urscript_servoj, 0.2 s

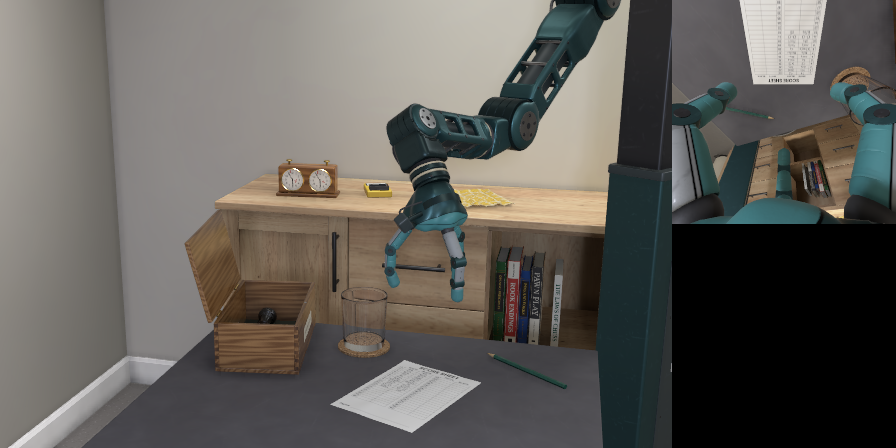R joints -94 42 59 36 -89 116, -24 519 170, 2 -7 -100, 95 -30 4, 115, tips 0 -66 153, 57 33 153, -57 33 153. Torso joints 724. Camera -918 1480 596, 74 -62 -25, -64 -77 0
servoj([-1.6478, 0.7276, 1.0369, 0.6298, -1.5454, 2.0315])
rq_move(57)
set_thumb([0.000, -0.066, 0.153])
set_index([0.057, 0.033, 0.153])
set_middle([-0.057, 0.033, 0.153])
set_torso([0.724])

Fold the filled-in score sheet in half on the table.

servoj([-1.6477, 0.7268, 1.0521, 0.6296, -1.5549, 2.0396])
rq_move(56)
set_torso([0.700])
